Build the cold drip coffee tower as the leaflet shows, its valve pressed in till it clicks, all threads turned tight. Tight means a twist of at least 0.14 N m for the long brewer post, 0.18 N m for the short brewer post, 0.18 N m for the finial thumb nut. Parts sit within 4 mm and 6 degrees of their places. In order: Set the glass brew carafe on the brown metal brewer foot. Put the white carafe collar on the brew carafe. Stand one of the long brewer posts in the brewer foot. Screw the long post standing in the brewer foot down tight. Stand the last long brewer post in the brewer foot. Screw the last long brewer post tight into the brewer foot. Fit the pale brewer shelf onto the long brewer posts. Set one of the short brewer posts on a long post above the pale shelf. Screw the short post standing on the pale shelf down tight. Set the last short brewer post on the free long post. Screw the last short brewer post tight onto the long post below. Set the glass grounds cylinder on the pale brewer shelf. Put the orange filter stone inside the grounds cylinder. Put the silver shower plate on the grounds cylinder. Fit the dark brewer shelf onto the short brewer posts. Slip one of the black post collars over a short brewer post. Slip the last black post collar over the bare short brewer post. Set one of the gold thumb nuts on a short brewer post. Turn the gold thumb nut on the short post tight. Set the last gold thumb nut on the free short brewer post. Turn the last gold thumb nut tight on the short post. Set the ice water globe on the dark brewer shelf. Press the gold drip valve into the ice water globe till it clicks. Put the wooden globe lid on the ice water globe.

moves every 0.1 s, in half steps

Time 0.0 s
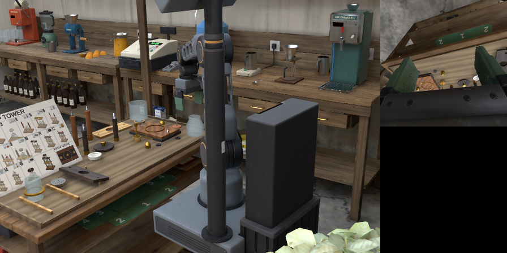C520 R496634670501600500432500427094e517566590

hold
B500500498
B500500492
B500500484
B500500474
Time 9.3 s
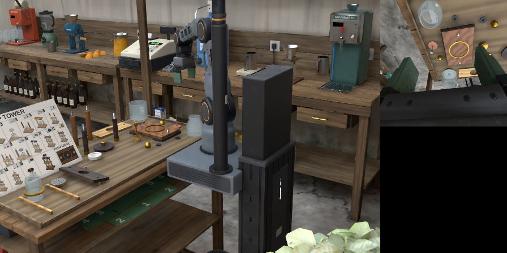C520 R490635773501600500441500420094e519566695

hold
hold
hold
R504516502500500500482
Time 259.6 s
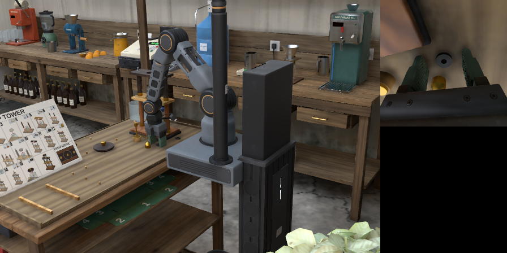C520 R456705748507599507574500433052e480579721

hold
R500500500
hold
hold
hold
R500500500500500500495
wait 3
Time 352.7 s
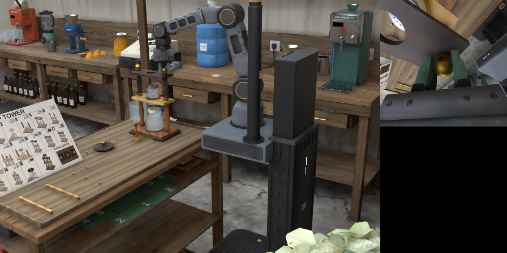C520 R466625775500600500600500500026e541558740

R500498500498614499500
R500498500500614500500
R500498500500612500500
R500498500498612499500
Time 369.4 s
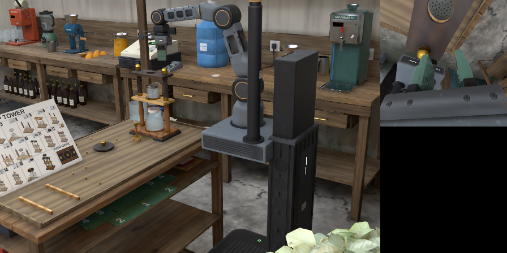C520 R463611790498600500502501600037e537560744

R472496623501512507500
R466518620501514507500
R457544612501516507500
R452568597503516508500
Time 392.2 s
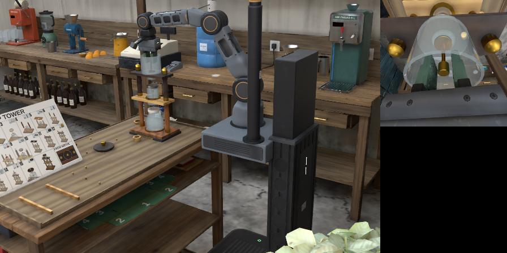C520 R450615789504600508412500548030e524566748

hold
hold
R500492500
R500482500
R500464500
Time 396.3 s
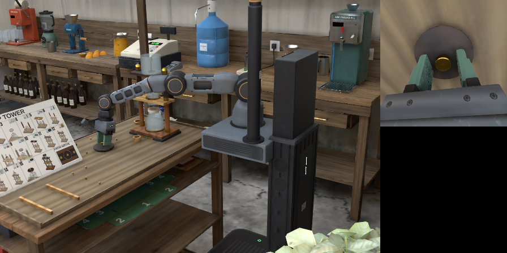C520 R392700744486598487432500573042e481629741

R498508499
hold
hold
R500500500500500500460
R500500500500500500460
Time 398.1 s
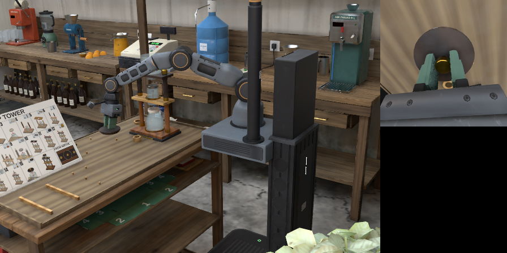C520 R401680743485598487432499573022e489598740

R558388496
R556388496
R556390496
R558388496
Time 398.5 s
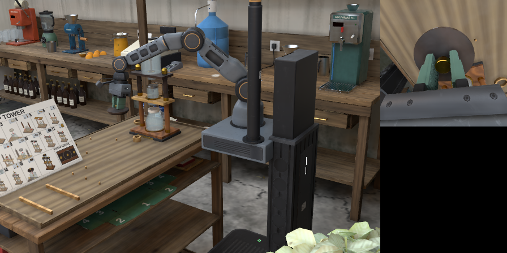C520 R415653742485598487432499573022e503579738

R558388496
R557388498498498499500
R556388500
R558388503
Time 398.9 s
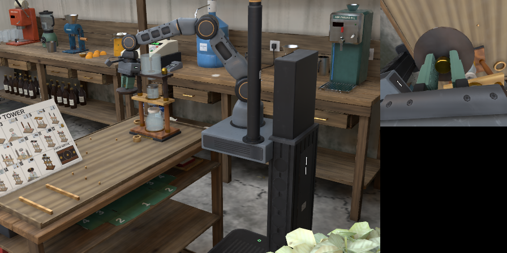C520 R427630742485598486431500572022e518567737

R557388509
R556390517501498498500
R557394530
R556402548
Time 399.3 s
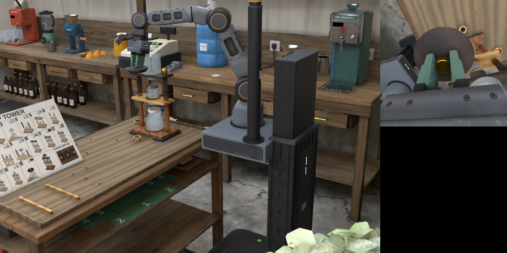C520 R438610744485598486431500572022e530561737

R551422574
R544444597
R532472614
R523494620
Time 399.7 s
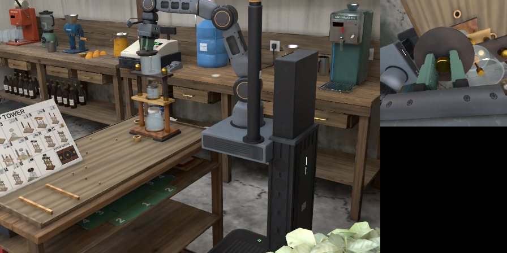C520 R449595763486598486431500572022e534560741

R517510620
R513516612
R510514585
R505510554
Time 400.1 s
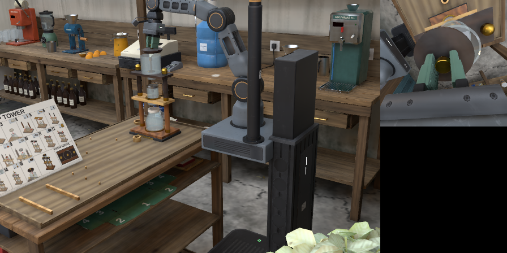C520 R453597786486598486431501572022e531563749

R500506526
hold
hold
hold
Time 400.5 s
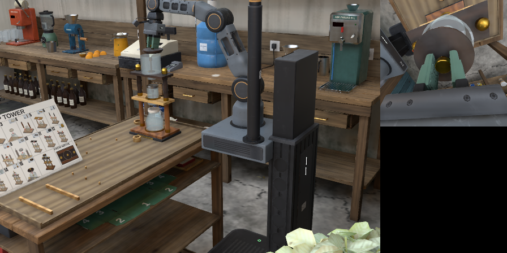C520 R453598789486598486431500572022e530564750

R494502498
R488504497
R484508497
R486510498499498502500
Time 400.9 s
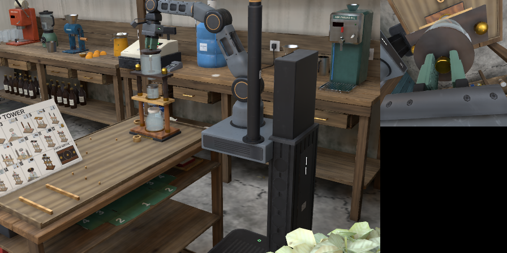C520 R450599788486598486430500572022e528564751

R492508499
R498506499
R500508500
R500512500
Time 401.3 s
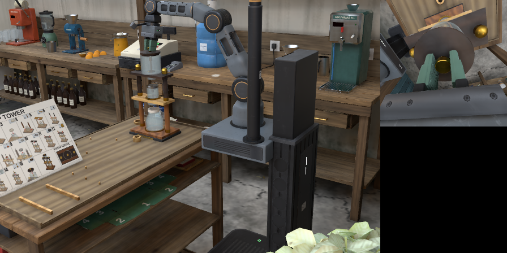C520 R450601788485598486430500571022e528564751

R502514501
R502514501
R500508500
R500504500
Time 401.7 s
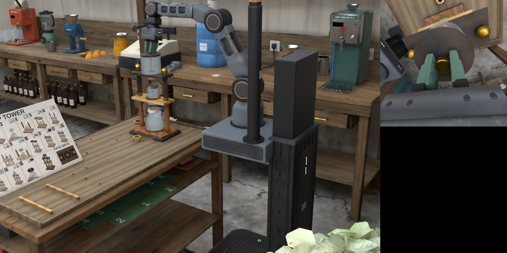C520 R450603788485598486430500571022e528564751

hold
hold
R500502500500500500538
hold
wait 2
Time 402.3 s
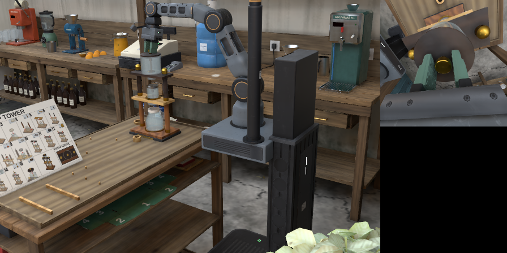C520 R450604788485598486430500571033e528564751

hold
hold
hold
hold
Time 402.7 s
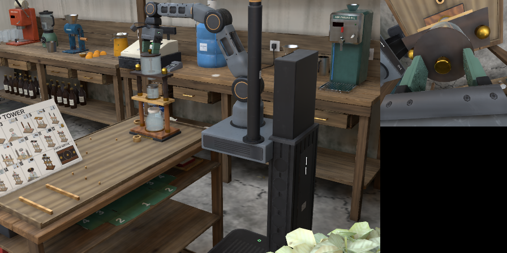C520 R450604788485598486430500571060e528564751

R500498500
R500492500
R500478500
R503462499
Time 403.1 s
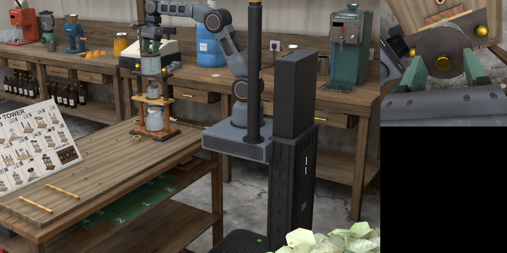C520 R450600788485598486430500571060e528564751

R514446493
R536434481
R562434467
R583450457
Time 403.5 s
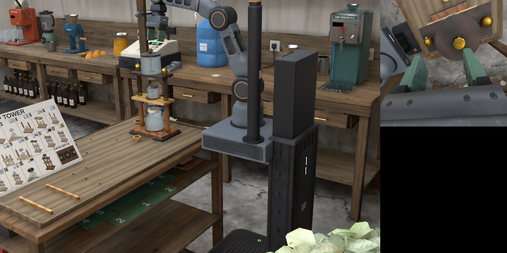C520 R459588783485598486430500571060e533561748

R591470454
R589486453
R573496461
R550500473
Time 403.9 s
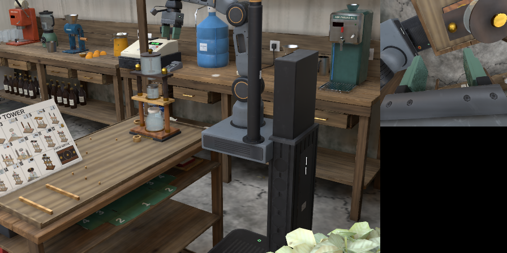C520 R476585774485598486430499571060e551556737

R528500486
hold
hold
R499502502
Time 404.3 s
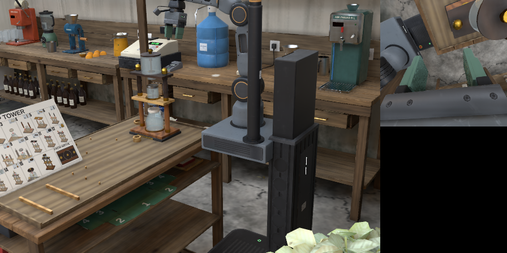C520 R478585773485598486430500571060e554556735

hold
hold
hold
hold
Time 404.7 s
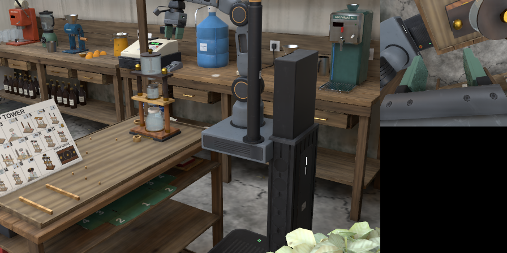C520 R478585773485598486430500571060e554556735

hold
hold
hold
hold
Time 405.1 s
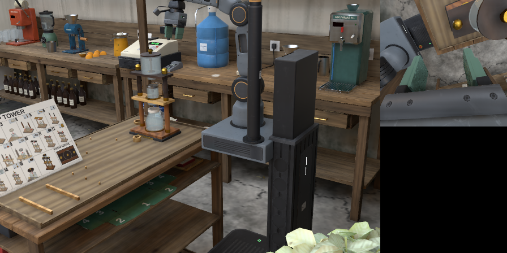C520 R478585773485598486430500571060e554556735

done
